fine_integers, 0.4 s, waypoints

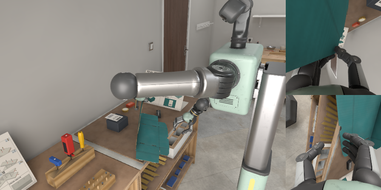R 348 -96 888, 51 25 -82, 75 34 57, 50, tips 0 -35 145, 23 33 146, 0 33 147, -23 33 146. L 556 12 1127, 23 -81 -53, 97 25 3, 0, tips 0 11 146, 23 -6 146, 0 -7 147, -23 0 144. Base. Camera -88 993 1654, 50 -77 -40, -84 -54 -3
34795,-9610,88828,14743,23025,7237,4970,0,-3463,14501,2303,3262,14640,0,3277,14689,-2303,3276,14640,55561,1188,112699,13789,17497,-7253,0,0,1053,14558,2303,-586,14646,0,-675,14652,-2303,-48,14422,0,0,0

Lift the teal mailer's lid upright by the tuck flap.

34815,-9618,88812,14743,23024,7245,5001,0,-3492,14492,2303,3182,14616,0,3222,14683,-2303,3282,14633,55308,1191,109336,13855,17481,-7284,0,0,127,14207,2303,9,14350,0,-373,14518,-2303,484,14154,-1,-3,-1
